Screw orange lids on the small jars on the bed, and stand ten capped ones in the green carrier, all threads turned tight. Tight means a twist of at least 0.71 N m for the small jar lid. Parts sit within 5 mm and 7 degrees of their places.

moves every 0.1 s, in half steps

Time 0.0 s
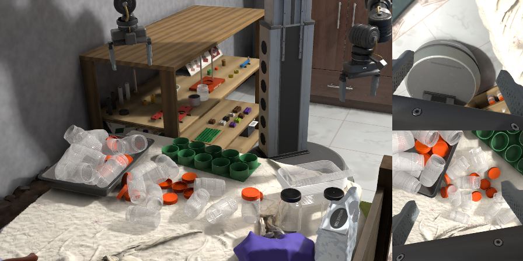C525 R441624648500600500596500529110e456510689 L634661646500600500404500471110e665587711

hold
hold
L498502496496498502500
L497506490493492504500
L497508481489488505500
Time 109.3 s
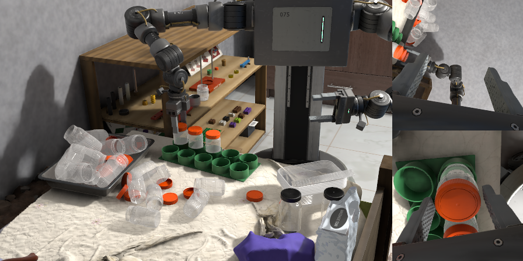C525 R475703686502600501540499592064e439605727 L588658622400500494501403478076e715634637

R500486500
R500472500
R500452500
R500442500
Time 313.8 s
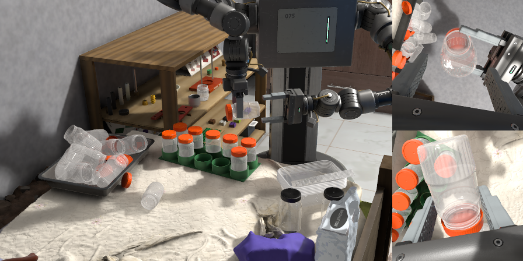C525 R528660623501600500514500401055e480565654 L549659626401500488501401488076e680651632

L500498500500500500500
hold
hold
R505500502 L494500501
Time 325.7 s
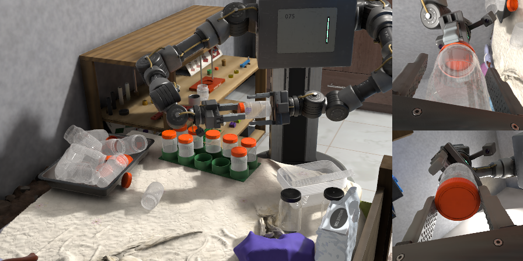C525 R533658623599500512489488599054e454639682 L537659624401500488505593465076e658626621

R500500500471500497500 L513500503
R500500500445500494500 L529500503
R500498500417500491500 L555500506e560514503
R501498502398500489500 L575498507e584518506
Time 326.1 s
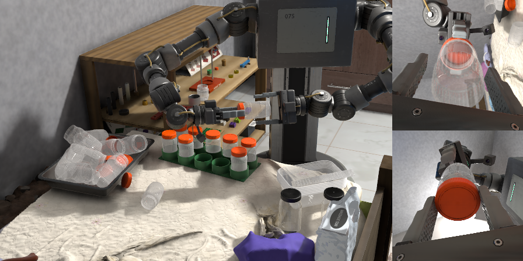C525 R532658623599500512489532594054e454637682 L545659625401500488505593465076e664627621

R503498501388500488500 L590500510e591508507
R500500500390500487500 L590500510498502501500e591506512
R497500499406500487500 L572500508e582512516
R498500501427500493500 L550500506504502500500e560512516
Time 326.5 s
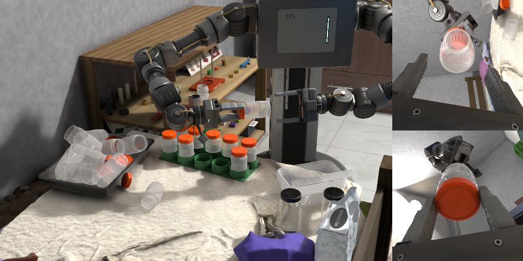C525 R533658623599500512494587548054e452633682 L561659627401500488504593464076e683629624

R499500503460500500500 L524498503527500504500e530508510
R495504507488500506500 L508498503555500506500
R488508511502500517500 L500500500581500510500
R483512515506502526500 L500500500600500512500e508516507
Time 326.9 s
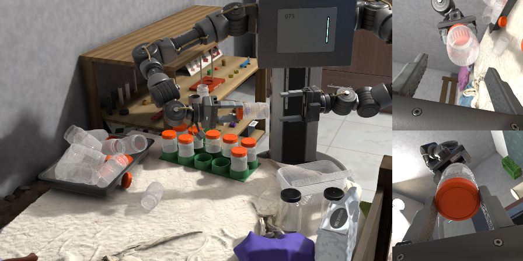C525 R531660625599509512487591539054e451629683 L563659627401500488499600508076e688632626

R480512519508502534500 L500502500607500513500
R478514523510502537500 L500500500610500513500e508514507
R474514524509502540500 L500500500612500512500
R474514524508504538500 L500500500612500512500
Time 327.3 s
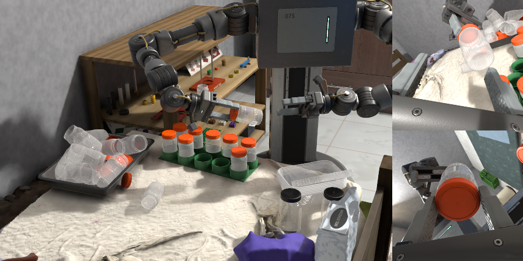C525 R526663630593534511465582545055e448621686 L563658627401500488491564577076e690635627

R472516523508506538500 L500500500612500512500e509518509
R472516523508506538500 L500498500610500513500
R472514523507506541500 L500500500612500512500e508514507
R473514523507506539500e492466506 L503500501610500513500
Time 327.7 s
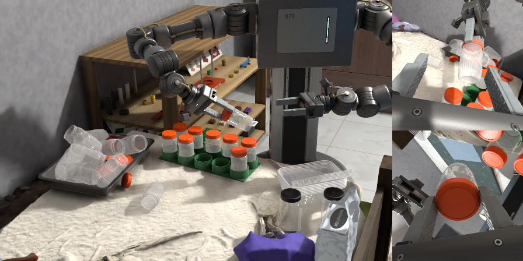C525 R521666634583555509448569551055e445615689 L563659627401500488488498599076e692639629

R472512523507508539500e492470506 L502498499612500512500
R469512523507510539500 L500500500613500514500
R469512523507510539500 L500498500612500512500e505514511
R469512523506510538500 L501500502610500513500
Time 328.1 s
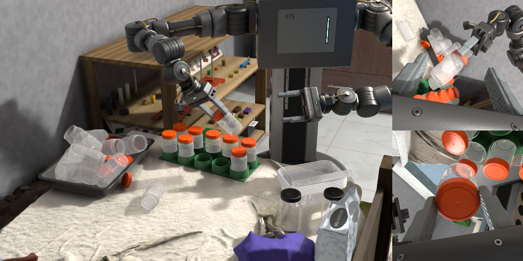C525 R514668639562578507434547558055e444610691 L563658627401500488493420560076e693643631

R470512524504510538500 L500498500610500513500e505512509
R470512524502512539500 L500502500610500513500
R469510523502512539500 L500500500593500511500e503510505
R468510521501512538500e504474487 L500502500573500507500e499506503
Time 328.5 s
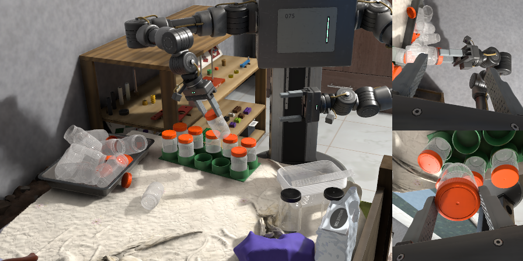C525 R507671644539592504429527565055e444607691 L563659627401500488501400492076e694646633

R469510523501512538500e506464486 L500498500541500506500
R469508523501512538500e510462479 L500498500515500503500
R469508523501512538500e509470473
R470506520499512534500e513468473
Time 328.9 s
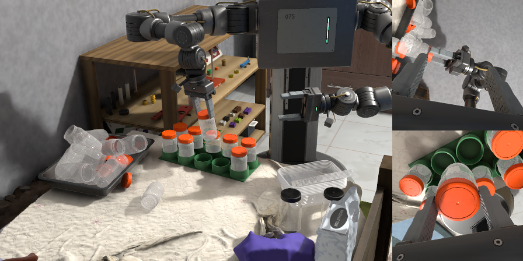C525 R500673649513599502431508571054e446600687 L563658627401500488503402480076e694647633

R476504519497510529500e511462478
R480504514497508521500e510468484
R488500508500504513500e510480484
R496500502e503492492
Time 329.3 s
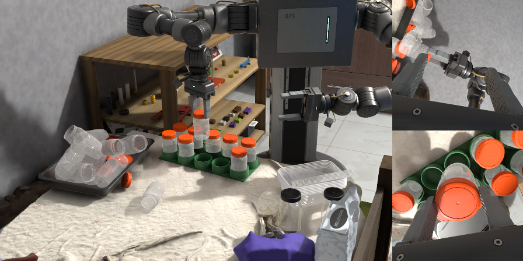C525 R497673651500600500433500575054e448594683 L563658627401500488503402480076e694646634

R500500500500500500500
hold
hold
hold
R502508499
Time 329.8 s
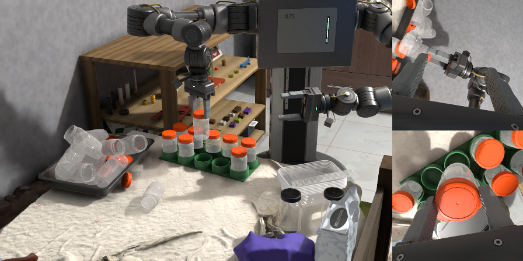C525 R497673651500600500433500575054e448593683 L563658627401500488503402480076e694647633

R502518499e504498494
R503536501502500499500e503494492
R502552499e508500485
R502572499e506520481
